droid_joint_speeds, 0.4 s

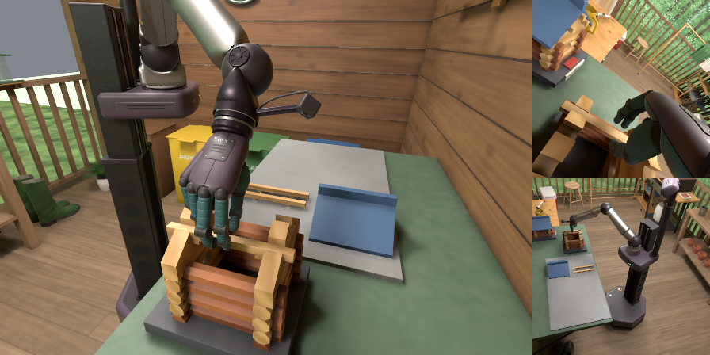R joints 72 58 14 66 118 -46 -90, 282 -645 191, 0 -3 -100, -42 -91 3, 26, tips 15 26 124, 24 67 125, 6 67 125, -10 40 65, -22 40 57. Torso joints 821. Base. Camera 305 -966 438, 9 89 -45, 100 -9 2

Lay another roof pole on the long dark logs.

[-0.23, -0.37, -0.08, 0.60, -0.07, 0.02, 0.44, 0.73, 0.000, 0.000, 0.000, 0.000, 0.000, 0.000, 0.000, 0.000, 0.000, 0.000, 0.002, 0.003, 0.000, -0.001, 0.004, 0.003, 0.000, 0.000, 0.000]
